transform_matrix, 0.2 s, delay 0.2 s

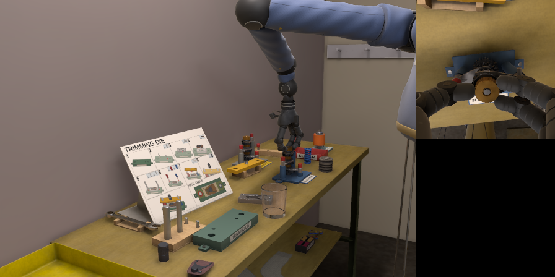R 450 -535 119, -2 -2 -100, -68 -73 3, 26, tips 0 -25 158, 15 24 160, -15 23 160. Base. Camera 791 1245 573, 0 -98 -22, -100 1 -3
matrix: 0.733 -0.680 -0.022 0.450 -0.680 -0.733 -0.021 -0.535 -0.002 0.030 -1.000 0.119; gripper: 0.026; thumb: 0.000 -0.025 0.158; index: 0.015 0.024 0.160; middle: -0.015 0.023 0.160
base: 0.000 0.000 0.000

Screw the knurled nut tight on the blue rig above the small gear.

matrix: 0.732 -0.681 -0.021 0.451 -0.682 -0.732 -0.020 -0.536 -0.002 0.029 -1.000 0.120; gripper: 0.033; thumb: 0.000 -0.030 0.158; index: 0.015 0.028 0.160; middle: -0.015 0.028 0.160
